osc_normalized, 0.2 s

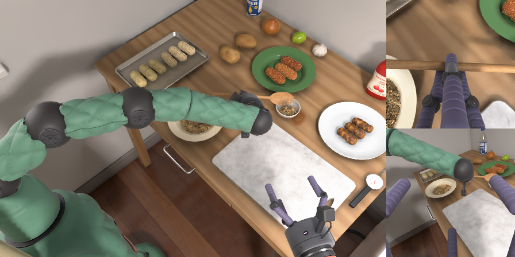R 513 -277 295, 44 89 -7, 85 -40 34, 102. L 752 82 83, 45 68 -57, 89 -38 24, 18. Camera 194 -413 1016, 32 46 -83, 75 -65 -7

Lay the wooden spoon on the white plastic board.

[0.000, 0.000, 0.000, 0.000, 0.000, 0.000, -1.00, -0.001, -0.004, 0.014, 0.056, -0.037, -0.013, 1.00]
